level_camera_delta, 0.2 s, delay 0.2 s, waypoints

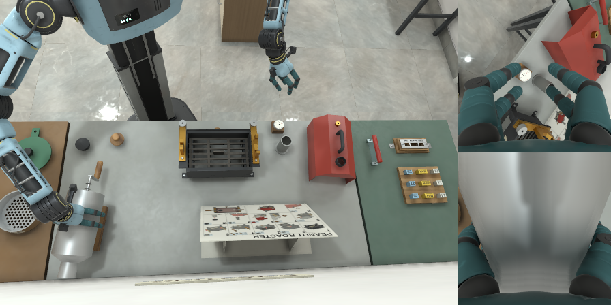R -423 1083 150, 0 100 0, 100 0 -7, 112, tips 19 -67 129, 19 70 128, -19 70 128, -19 -67 129. L 301 1003 652, 44 85 -27, 61 -51 -61, 34, tips 19 25 131, 19 -25 132, -19 -25 131, -19 25 131. Base. Camera 2026, 7 93 35, 100 -8 0

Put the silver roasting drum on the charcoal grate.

R521492511500491499494t500531506i500449506m500449506r500547505 L500500500500500501501i500500500m500500500r500501500
